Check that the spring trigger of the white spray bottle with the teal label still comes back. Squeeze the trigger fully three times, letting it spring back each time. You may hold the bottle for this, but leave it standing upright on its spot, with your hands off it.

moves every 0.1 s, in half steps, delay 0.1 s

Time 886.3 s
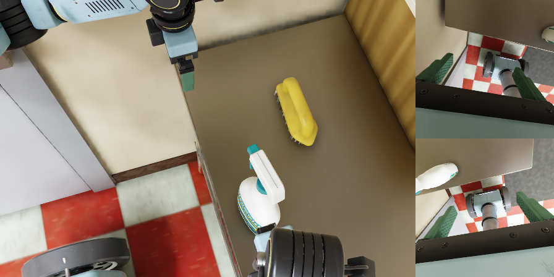C567 R521673265501600501528501404110e502625193 L483684367501600501528500404110e414657373

hold
L507502485501500494500e496498502
L518506462505498485500e493492507
L526512435510496477500e491488509
L530516415513496469500e493492507
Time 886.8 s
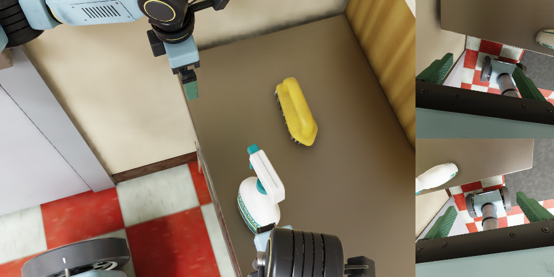C567 R521673265501600501528500404110e502625193 L487685359511599505529502404110e413656374

L527518405513496467500e499512494
L524516403513496465500
L523516407513496465500
L521514411513496465500
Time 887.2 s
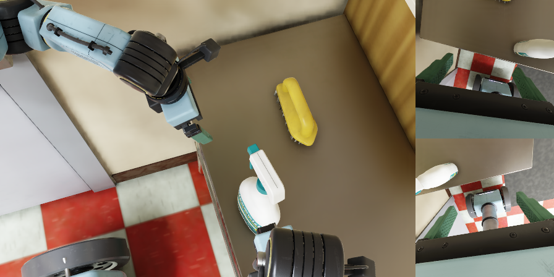C567 R521673265501600501528500404110e502625193 L492689339536592516533504406110e414661370

L520512416513496465500
L520512424513496465500
L519510430513496465500
L520508436513496465500
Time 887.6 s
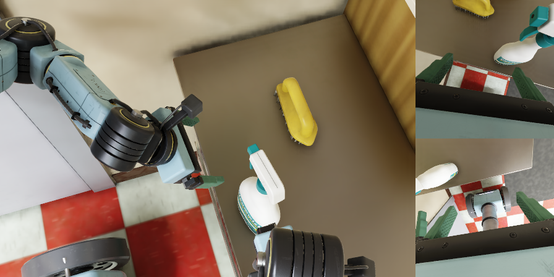C567 R521674265501600501528500404110e502625193 L497691321558577526537503407110e418671361

L518506444515496464500
L519504452515496464485
L520502458515496464500
L520500464514496462500
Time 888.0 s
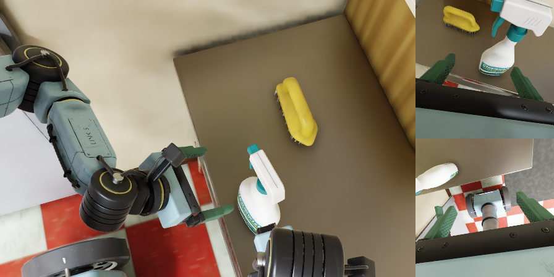C567 R521673265501600501528500404110e502625193 L501692311573559534540503409096e420677354

L519500472513496467500
L516498482509496471500
L513498489508498477500
L509498493506500483500
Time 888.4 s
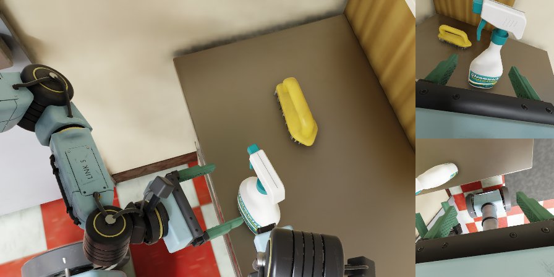C567 R521673265501600501528500404110e502625193 L505692305584535541544500410095e421682346

L506498495503500492500
L502500498502500496500
hold
hold
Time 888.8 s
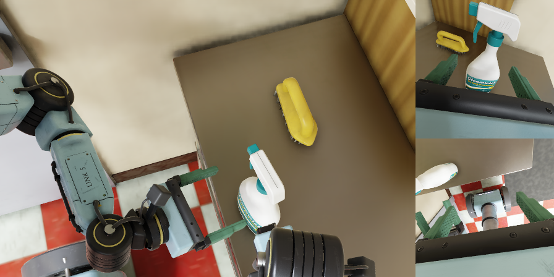C567 R521673265501600501528500404110e502625193 L505692304586530542544500410095e420683346

hold
hold
L521494512502498498500
L542490522503496494500
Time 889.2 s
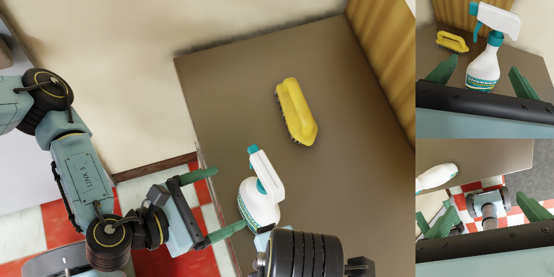C567 R520673265501600501528500404110e502625193 L507692306586529542544500410095e421682346

L555492527503496494500
L557494528503498494489e524484504
L549496525
L536498520500500500480
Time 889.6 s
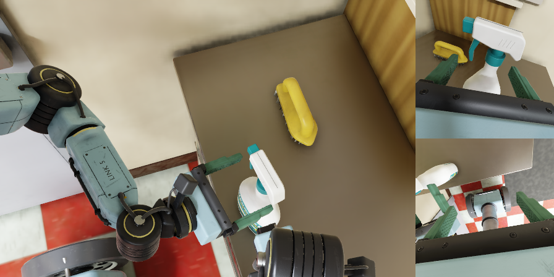C567 R521674265501600501528500404110e502625193 L519690312586524545546500411084e426680346

L523500514
L515500507
L508500503
hold
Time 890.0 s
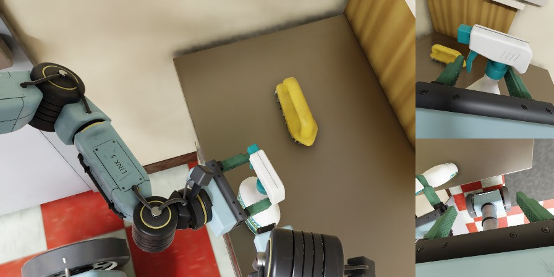C567 R521673265501600501528500404110e502625193 L523690314586525545546500411074e427679346

hold
hold
L500500498500500498485
L502502496498500498472
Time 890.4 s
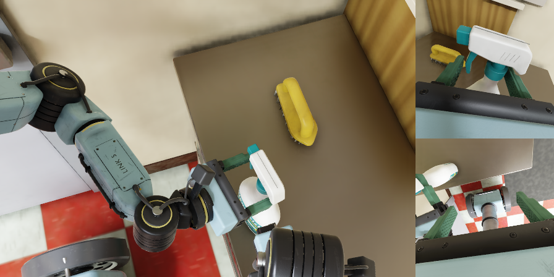C567 R521673265501600501528500404110e502625193 L523690314586524545546500411073e427679346

L503502492496500498500
L503502494496500498500
L502500496
hold
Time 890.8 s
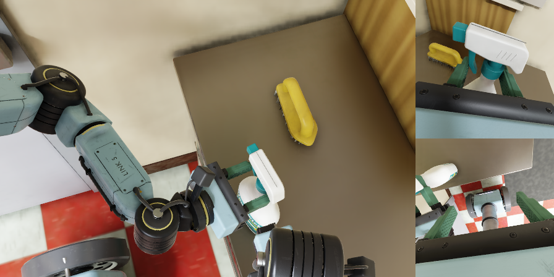C567 R521673265501600501528500404110e502625193 L523690312586525544546497411052e427679345

hold
L500500500500500500490
L500500500500500500515
L500500502502500500507
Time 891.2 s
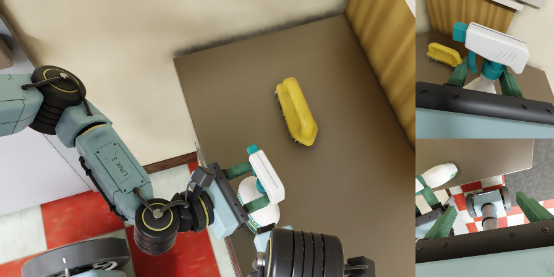C567 R521673265501600501528500404110e502625193 L523690312586525544546497411052e427679345

L498500502502500502513
L496500504504500502500
L497498508504500502500
L499498506502500502500
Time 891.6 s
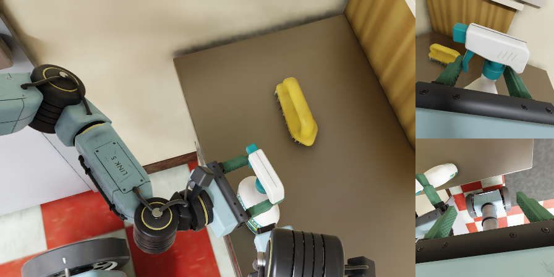C567 R521673265501600501528500404110e502625193 L523690313586524544546500411074e427679346

hold
hold
hold
hold
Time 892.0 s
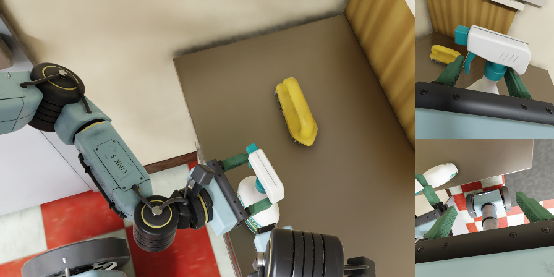C567 R521673265501600501528500404110e502625193 L523690314586525545546500411074e427679346

L500502496500500500485
L501502494498500498472
L503502494496500498500
L504500496496500498500
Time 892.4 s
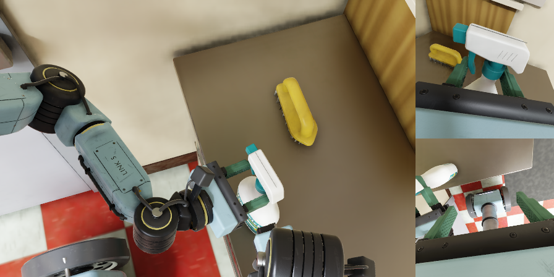C567 R521674265501600501528500404110e502625193 L523690313586525544546498411052e427679345

hold
L502500498
hold
L500500498500500500490
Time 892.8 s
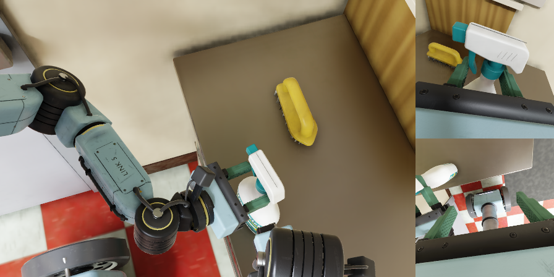C567 R521673265501600501528500404110e502625193 L523690312586525544546497411052e427679345

L500500500500500500515
L500500500502500500507
L498500502502500502520
L497498506502500502500
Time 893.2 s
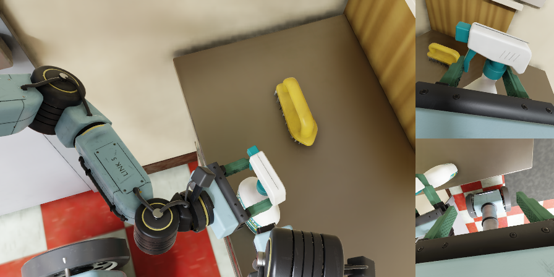C567 R521673265501600501528500404110e502625193 L523690312586524544546498411061e427679345

L497498508504500502500e503492510
hold
L500500502
hold
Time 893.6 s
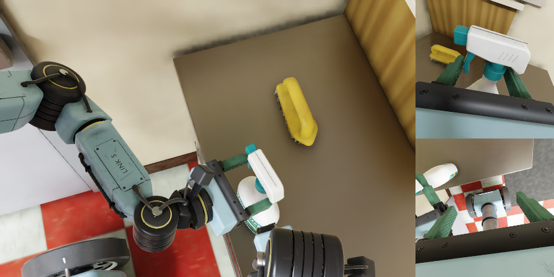C567 R521674265501600501528500404110e502625193 L523690314586525544546500411073e427678346

hold
hold
hold
L502500496500500500485
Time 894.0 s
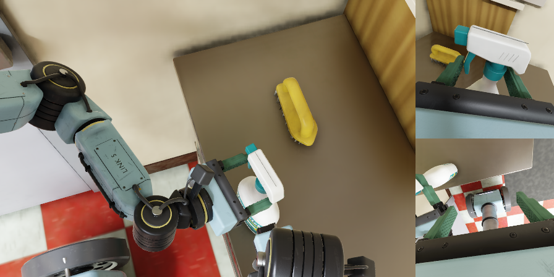C567 R521673265501600501528500404110e502625193 L523690314586525544546500411073e427678346

L501500494498500498472
L503500494496500498500
L504502496496500498500
hold
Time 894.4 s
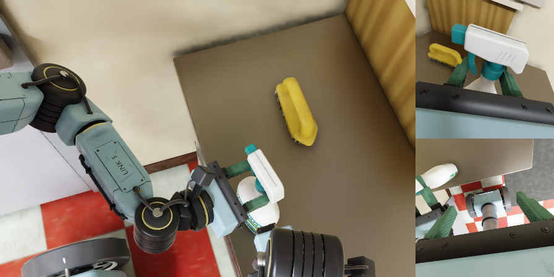C567 R521673265501600501528500404110e502625193 L523690313586525544546497411052e428679345

hold
L500500500500500500506
L498500502502500502530
L498500504504500502500
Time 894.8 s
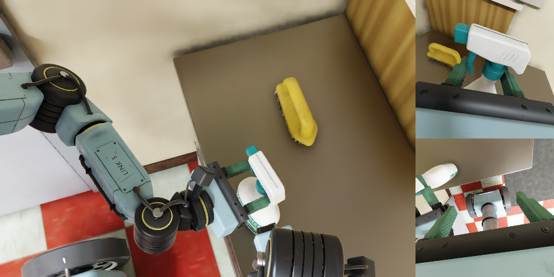C567 R521674265501600501528500404110e502625193 L523690313586525544546498411072e427679345

L499498506504500502500
hold
L498500502
hold
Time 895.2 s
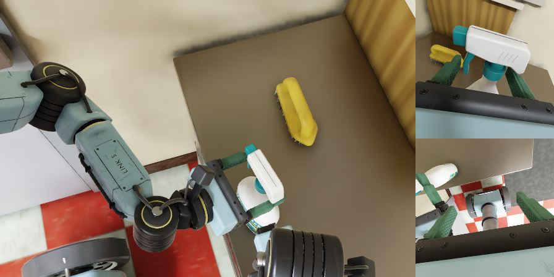C567 R521673265501600501528500404110e502625193 L523690313586525544546500411082e427679346

hold
L483500492500500500506
L464500482
L447498473
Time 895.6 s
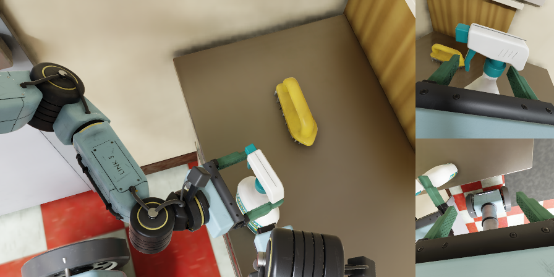C567 R521674265501600501528500404110e502625193 L519690312586525544546500411088e426680346

L434496466500498500522e479516494
L430494463e481516492
L432492465e481516490
L441490470e483514490
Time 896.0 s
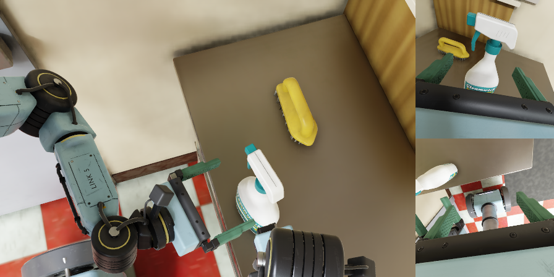C567 R521673265501600501528501404110e502625193 L504689304586525545546500411110e421683344

L451490475e487514489
L472494485e493508495
hold
hold
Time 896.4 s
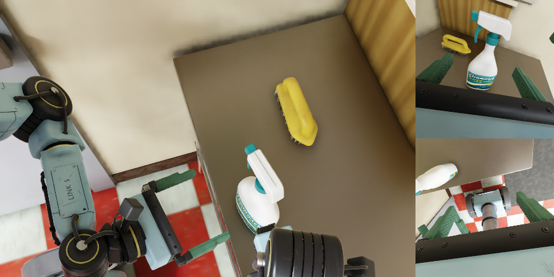C567 R521673265501600501528501404110e502625193 L497688300586525545546500411110e419685343

hold
hold
hold
hold
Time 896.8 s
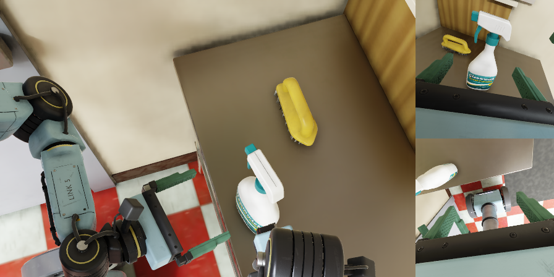C567 R521673265501600501528500404110e502625193 L497688300586525545546500411110e419685343

hold
hold
hold
hold
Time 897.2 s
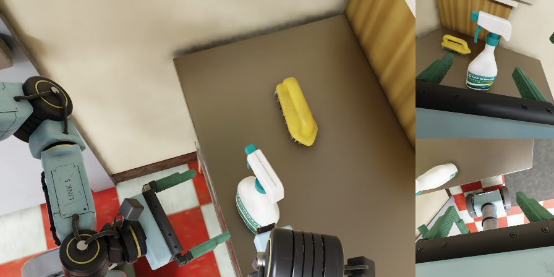C567 R521673265501600501528500404110e502625193 L497688300586525545546500411110e419685343

hold
hold
hold
hold
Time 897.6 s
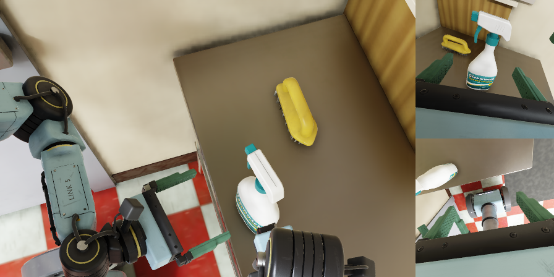C567 R521673265501600501528500404110e502625193 L497688300586525545546500411110e419685343

hold
hold
hold
hold
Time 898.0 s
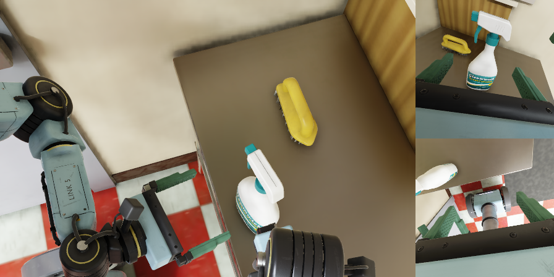C567 R521673265501600501528500404110e502625193 L497688300586525545546500411110e419685343

done
